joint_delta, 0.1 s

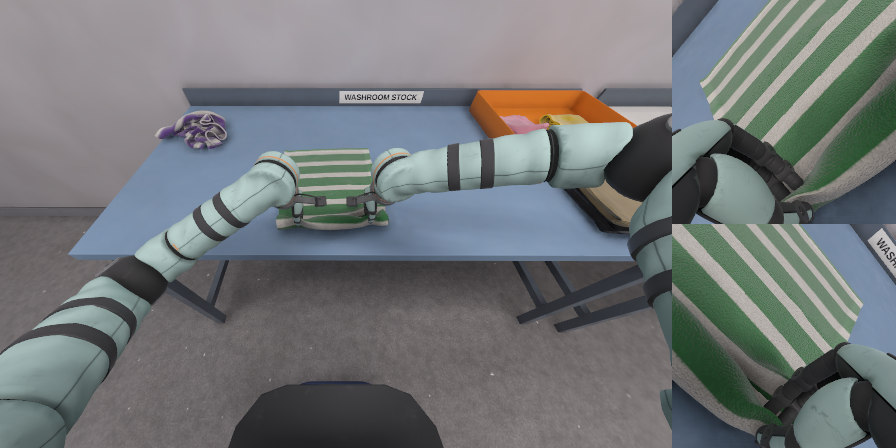R joints 104 49 -99 102 85 -68 101, 555 -88 832, -17 -1 -99, 98 7 -17, 7, tips 13 28 105, 18 48 105, 3 49 105. L joints 60 33 -39 104 78 -125 104, 545 95 834, -17 -2 -98, -98 -7 17, 10, tips 13 -28 105, 18 -50 106, 4 -50 105. Torso joints 173. Base. Head 0 40. Camera 190 0 1280, 60 0 -80, 0 -100 0

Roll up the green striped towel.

R504481508434622489405497t500501500i500499500m500500500 L529493507440585473498498t500498500i500501500m500500499 B500500500 E500500
